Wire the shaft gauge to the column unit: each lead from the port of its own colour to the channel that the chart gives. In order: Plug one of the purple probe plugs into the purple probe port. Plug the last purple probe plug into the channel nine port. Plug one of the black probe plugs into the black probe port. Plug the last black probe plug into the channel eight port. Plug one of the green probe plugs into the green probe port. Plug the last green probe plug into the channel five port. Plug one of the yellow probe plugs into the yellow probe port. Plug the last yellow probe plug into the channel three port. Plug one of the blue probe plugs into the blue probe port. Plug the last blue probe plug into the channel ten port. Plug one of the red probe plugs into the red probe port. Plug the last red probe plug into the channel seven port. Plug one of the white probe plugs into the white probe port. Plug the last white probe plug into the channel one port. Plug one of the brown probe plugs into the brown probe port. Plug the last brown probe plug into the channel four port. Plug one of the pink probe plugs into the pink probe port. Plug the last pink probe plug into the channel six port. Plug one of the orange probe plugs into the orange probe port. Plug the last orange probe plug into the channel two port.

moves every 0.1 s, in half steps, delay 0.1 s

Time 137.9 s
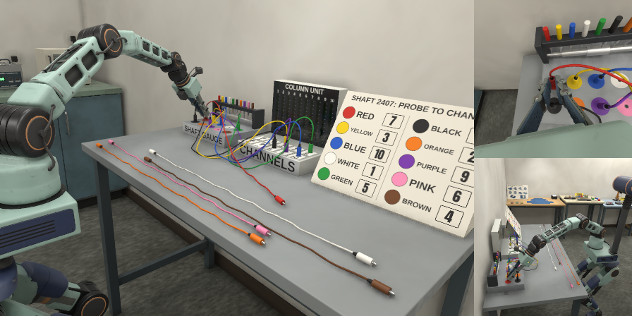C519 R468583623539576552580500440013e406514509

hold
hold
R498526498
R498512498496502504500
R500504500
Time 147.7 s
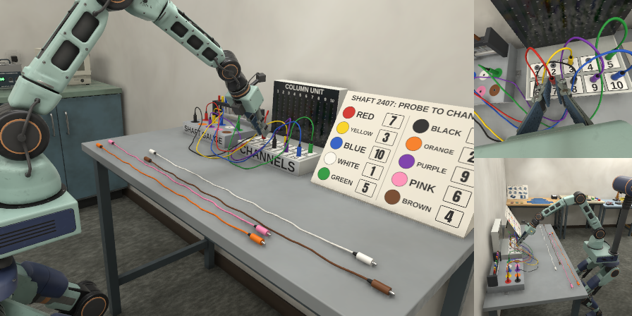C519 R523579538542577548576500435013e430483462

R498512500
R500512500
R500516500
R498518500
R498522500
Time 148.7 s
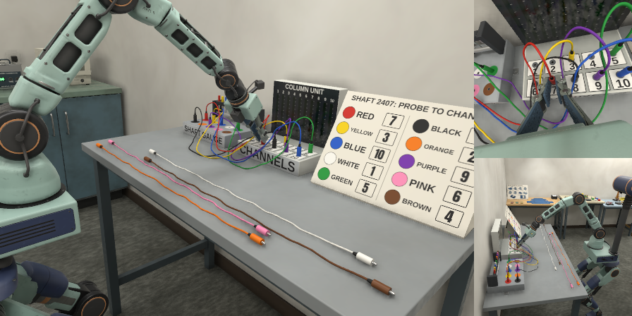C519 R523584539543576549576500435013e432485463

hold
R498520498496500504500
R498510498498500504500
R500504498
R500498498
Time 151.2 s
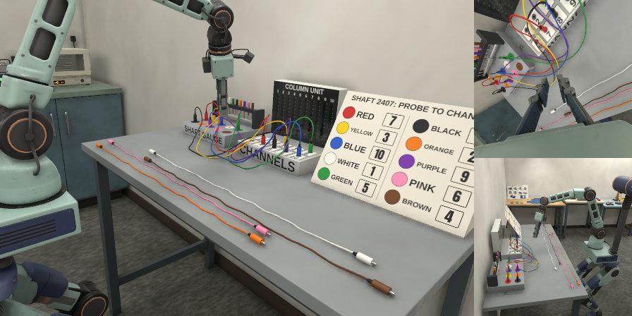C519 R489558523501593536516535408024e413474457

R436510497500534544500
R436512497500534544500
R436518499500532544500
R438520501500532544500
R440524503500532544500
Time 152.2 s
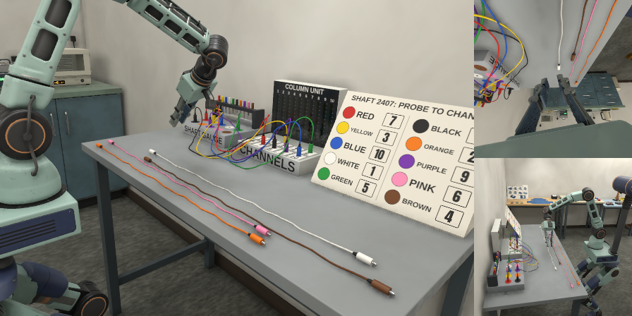C519 R454569524455573552435513425024e416475457

R450582528500518522500
R464574527499506508500
R478554520
R489530511
R496512504
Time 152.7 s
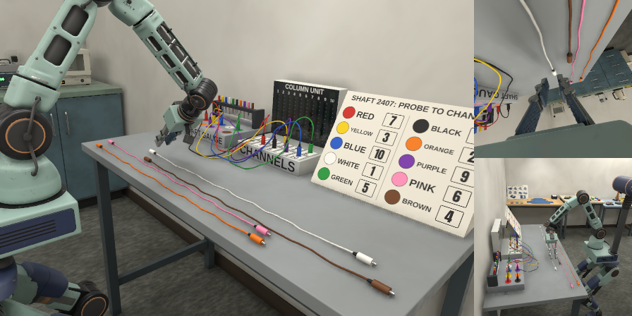C519 R442589531450564558424500435024e423480465

hold
hold
hold
hold
R493504507
R485508515
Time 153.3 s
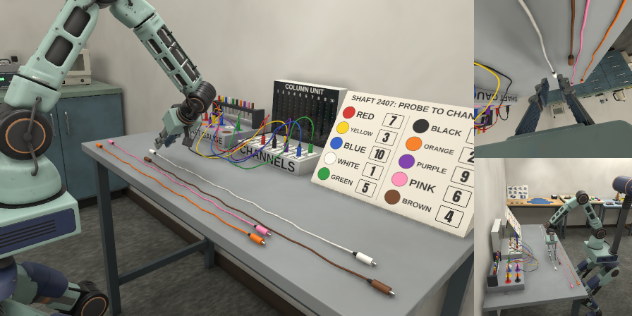C519 R442590531450564558424500435024e423481465

R474516528500498500500
R465522537
R467530537500498500500
R474534526e502516528
R485528517
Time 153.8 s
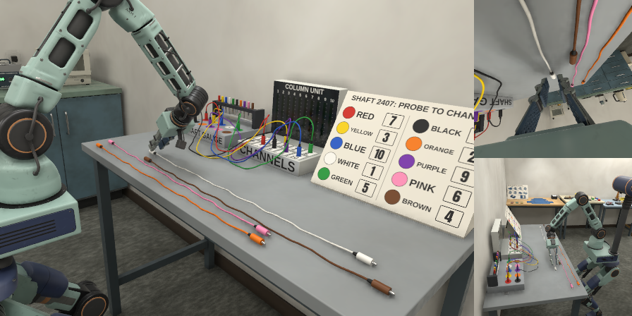C519 R434595539449564557425500434024e423483470

R491518507
hold
hold
hold
R500502500500500500490
R500502500500500500490
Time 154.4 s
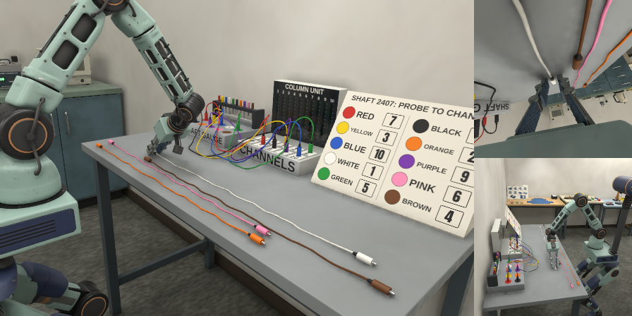C519 R432599541449564557425500434024e423485473

R500502500498500500490
R502502500498500500481
R500502500500500500500
hold
hold
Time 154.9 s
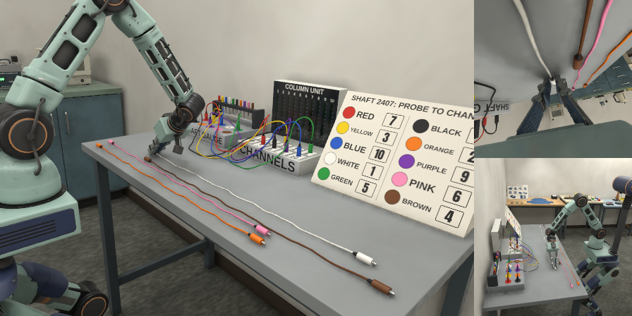C519 R432599541449564557425500434013e424485473

hold
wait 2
R506480502
R509452507
R517416515498496494500
R522394522497490486500
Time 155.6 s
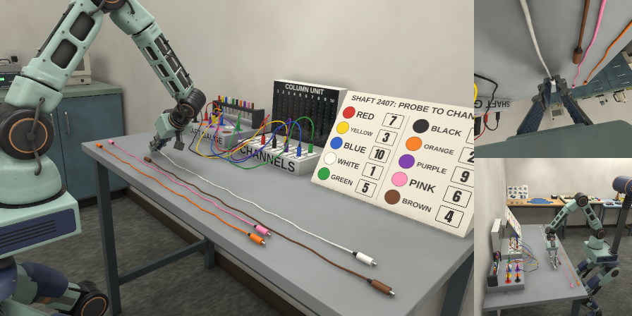C519 R434592542449565557425500433012e419481469

R530394528496482472500
R534408533493474461500
R537426537492470455500
R541442539492470453500
R547454544494470453500
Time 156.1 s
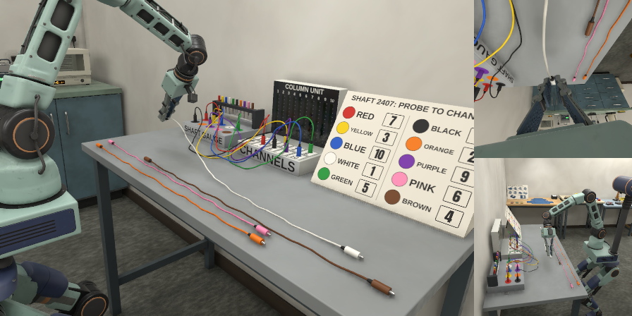C519 R442569550461580545442515420012e410476466

R549466546494472453500
R552476548494472453500
R554484550492470453500
R556492551492470451500
R554498550494470451500
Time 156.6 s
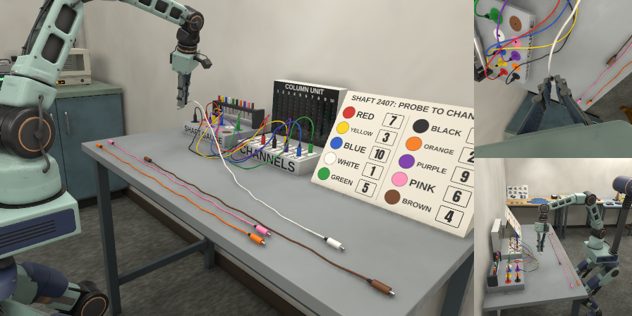C519 R456560562489595531477528407012e408480475

R554500550494470453500
R554502550492470453500
R556504551492470453500
R556502551494470451500
R556506549494470451500
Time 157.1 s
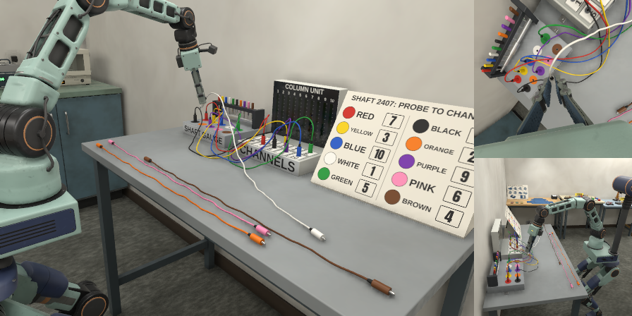C519 R471559577524594525516522404012e406487487

R558512551494470453500
R568530558494472455500
R573548560493476461500
R554570546496484476500
R532580525501494490500
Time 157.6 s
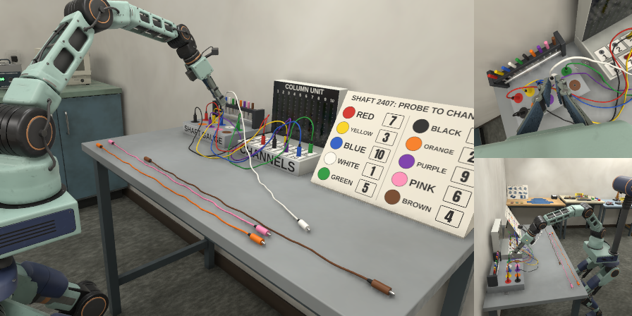C519 R489565592553579530546502411012e405498498

R515566507
R504538500
R498516498500500500500
hold
hold
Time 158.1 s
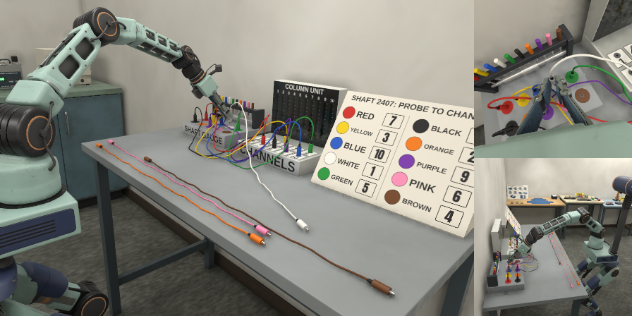C519 R493579595556577531549500413012e406504503

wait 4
R500502498
hold
hold
hold
R500506500
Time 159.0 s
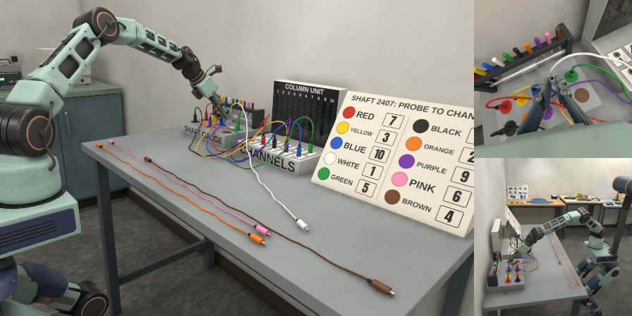C519 R493579595556577531549500413012e406504503

R500510500
R500514500
R500512500
R500514500
R500518500
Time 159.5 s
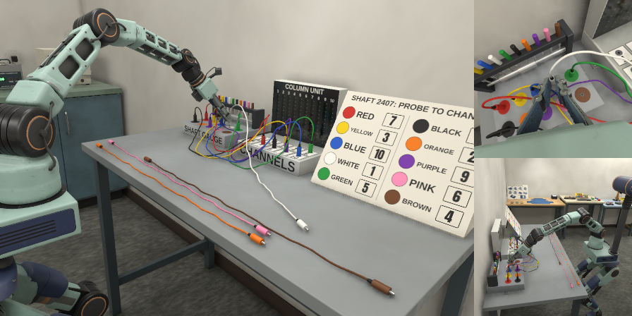C519 R493581595556577531549500413012e406505503

R498524498
R498534498498500504500
R498538498
R498542498
R496536496
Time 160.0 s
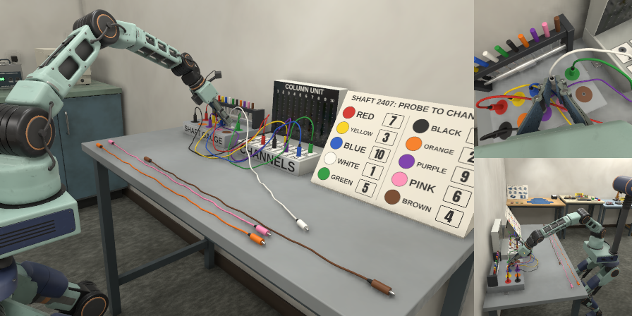C519 R493584595556576532549501413012e405506504

hold
hold
R498522498
R500510498494500504500
R500504498
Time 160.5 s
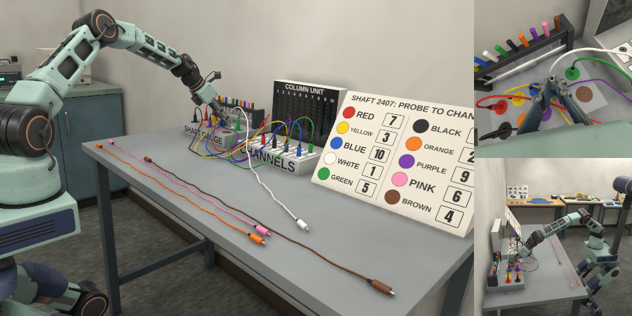C519 R493584595556576533549501413012e405506504

R500498498498500502500
hold
R500498498500500500511
hold
hold
